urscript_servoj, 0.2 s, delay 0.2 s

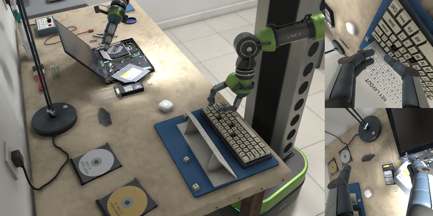R joints 39 -5 98 64 -83 68, 508 -365 222, 56 7 -83, -39 -86 -33, 126, tips 0 -75 146, 12 74 147, -12 74 147. L joints -34 -25 103 -16 -76 -22, 330 75 94, 46 -39 -80, -27 79 -55, 20, tips 0 20 146, 12 -18 146, -12 -18 146. Torso joints 773. Base. Camera 943 698 824, -41 -65 -64, -81 58 -7
servoj([0.6726, -0.0800, 1.7170, 1.1236, -1.4416, 1.1812]) # right
rq_move(0) # right
set_thumb([0.000, -0.075, 0.146]) # right
set_index([0.012, 0.074, 0.147]) # right
set_middle([-0.012, 0.074, 0.147]) # right
servoj([-0.6017, -0.4400, 1.7963, -0.2865, -1.3339, -0.3885]) # left
rq_move(214) # left
set_thumb([0.000, 0.020, 0.146]) # left
set_index([0.012, -0.018, 0.146]) # left
set_middle([-0.012, -0.018, 0.146]) # left
set_torso([0.773])
set_base([0.000, 0.000, 0.0000])

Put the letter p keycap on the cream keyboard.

servoj([0.6728, -0.0795, 1.7159, 1.1239, -1.4417, 1.1807]) # right
servoj([-0.7639, -0.2372, 1.6411, -0.1401, -1.4417, -0.0427]) # left
rq_move(213) # left
